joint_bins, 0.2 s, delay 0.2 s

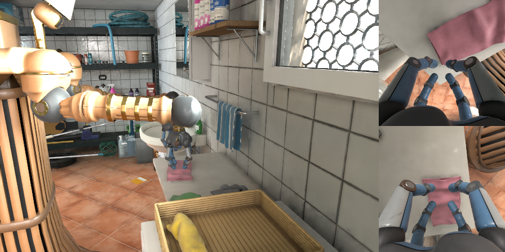R joints 26 88 -101 109 84 -80 -31, 591 -1 80, 0 0 -100, -41 91 0, 54, tips 0 -36 179, 37 0 179, 0 37 179, -37 0 179. L joints 52 72 -87 114 74 -100 154, 618 214 99, 0 0 -100, 6 -100 0, 36, tips 0 28 179, 28 0 179, 0 -28 179, -27 0 178. Torso joints 281. Base. Camera 252 -1242 611, 29 92 -25, 95 -30 -1

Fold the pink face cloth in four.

132 131 126 144 116 129 138 78 128 126 128 130 128 128 128 130 128 126 128 128 127 128 128 128 128 128 125 66 128 135 128 135 128 128 128 121 128 120 128 128 128 128 128 128
